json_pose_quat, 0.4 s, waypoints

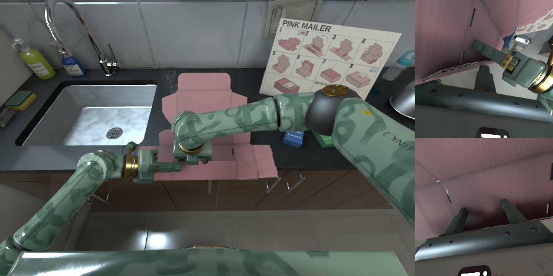R 409 42 876, 13 0 -99, 1 -100 0, 78. L 364 95 911, 20 -86 -46, 11 -45 89, 0. Base. Head 0 54. Camera 124 0 1405, 58 0 -81, 0 -100 0
{"right": {"position": [0.409, 0.042, 0.876], "rotation": [0.001, -0.998, -0.004, -0.065], "gripper": 0.078}, "left": {"position": [0.364, 0.095, 0.911], "rotation": [0.515, 0.850, 0.099, 0.056], "gripper": 0.000}, "base": [0.000, 0.000, 0.000], "head": [0.000, 0.948]}

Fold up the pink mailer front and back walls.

{"right": {"position": [0.408, 0.042, 0.870], "rotation": [0.001, -0.998, -0.006, -0.065]}, "left": {"position": [0.374, 0.095, 0.907], "rotation": [0.516, 0.849, 0.101, 0.060]}, "head": [-0.001, 0.948]}
